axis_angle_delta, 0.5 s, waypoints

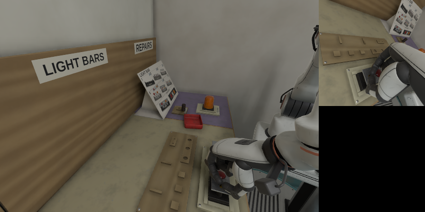R 249 514 68, 0 1 -100, 87 -50 0, 0, tips 24 55 155, 27 77 157, 9 64 90, -14 61 80, -32 60 73. Base. Camera 239 851 471, 50 -74 -45, -83 -56 0

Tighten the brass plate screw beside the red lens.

position: 0.3 0.0 0.0; rotation: -0.03 0.00 1.00 23.3; thumb: 0.0 -0.2 0.0; index: -0.1 0.3 0.0; middle: 0.0 0.0 0.0; ring: 0.0 0.0 0.1; little: 0.1 0.0 0.0
base: 0.0 0.0 0.0
